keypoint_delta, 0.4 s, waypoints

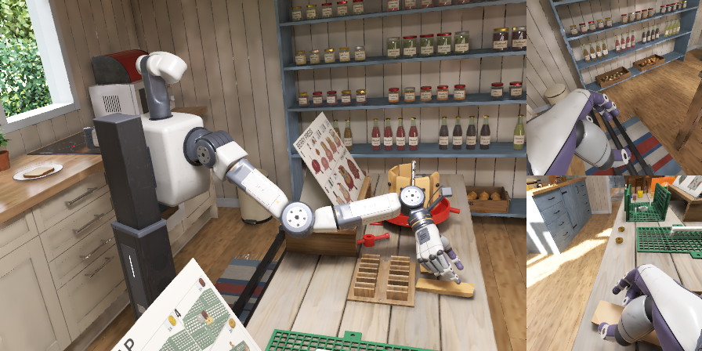R 430 681 1021, 57 77 -30, -47 0 -88, 33, tips 15 14 124, 15 80 126, 6 44 74, -10 40 66, -22 39 59. L -303 592 2052, 48 86 -15, -48 12 -87, 53, tips 15 -13 124, 24 -81 126, 7 -81 125, -10 -40 66, -21 -39 60. Base. Camera 744, -4 34 94, 99 11 0

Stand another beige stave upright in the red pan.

R516536489497500498503500506t501505500i500496500m500500500r500500500l500500499 L499501501500499494504497502t499500500i500500500m500500500r500500499l500500500 B501500500
